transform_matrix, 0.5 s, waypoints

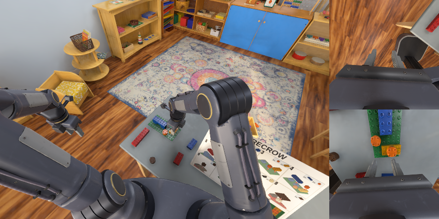R 454 38 76, 0 0 -100, 91 -41 0, 41. L 278 487 187, 0 0 -100, 1 -100 0, 45. Base. Camera 47 17 768, 61 12 -78, 20 -98 0
right matrix: 0.409 0.913 0.004 0.454 0.913 -0.409 -0.002 0.038 0.000 0.005 -1.000 0.076; gripper: 0.041
left matrix: 1.000 0.013 0.000 0.278 0.013 -1.000 -0.005 0.487 0.000 0.005 -1.000 0.187; gripper: 0.045
base: 0.000 0.000 0.000

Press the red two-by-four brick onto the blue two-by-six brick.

right matrix: 0.333 0.943 0.000 0.319 0.943 -0.333 0.000 -0.005 0.000 0.000 -1.000 0.049; gripper: 0.078
left matrix: 1.000 0.013 0.000 0.278 0.013 -1.000 -0.003 0.487 0.000 0.003 -1.000 0.187
